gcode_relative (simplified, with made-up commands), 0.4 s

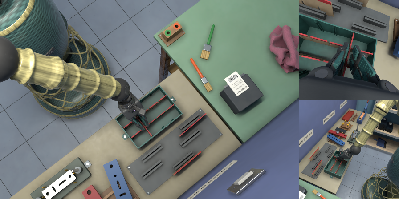R 680 45 61, 55 -10 -83, -17 -98 0, 14. Camera 813 -39 1343, -13 14 -98, 75 67 -1

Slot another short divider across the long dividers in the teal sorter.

G91 G1 X0.2 Y-0.2 Z16.3 A0.0 B0.0 C0.5 S14.0
